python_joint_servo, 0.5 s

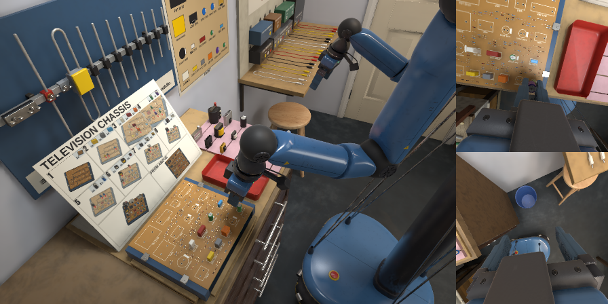R joints -10 -3 122 -3 -102 9, 456 -159 117, 30 0 -96, 0 -100 0, 94. L joints 52 3 115 10 -106 -36, 357 504 113, 26 5 -97, 20 -98 1, 17. Torso joints 811. Base. Camera 64 842 707, 49 -53 -69, -76 -64 -4
right.servo_j([-0.178, -0.052, 2.121, -0.052, -1.774, 0.157])
right.gripper.move(0.094)
left.servo_j([0.900, 0.051, 2.000, 0.180, -1.846, -0.627])
left.gripper.move(0.017)
torso.move(0.811)
base.move(0.000, 0.000, 0.000)

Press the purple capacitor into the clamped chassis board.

left.servo_j([0.968, 0.066, 1.882, 0.184, -1.754, -0.710])
left.gripper.move(0.000)
